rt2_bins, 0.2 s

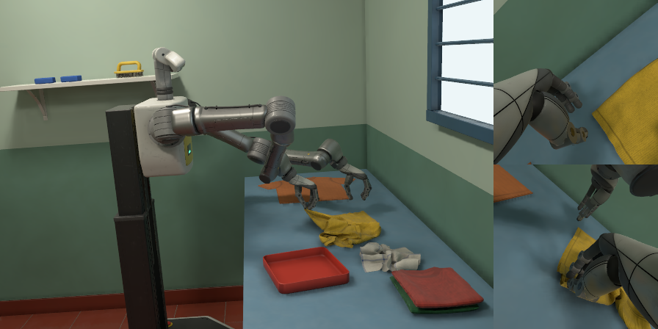R 586 -4 864, 3 1 -100, 100 7 3, 0, tips 18 47 132, 26 61 136, 7 59 134, -12 55 131. L 806 57 870, 0 1 -100, -100 5 0, 35, tips 14 -25 134, 25 -76 135, 6 -77 135, -12 -77 131. Base. Camera 362 -1894 1482, 0 98 -22, 100 -1 -7

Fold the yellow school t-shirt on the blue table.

0 121 129 124 128 130 127 254 128 128 128 128 128 128 128 128 128 128 128 128 131 115 122 128 127 133 168 128 128 128 128 128 128 128 128 128 128 128 128 128 128 128
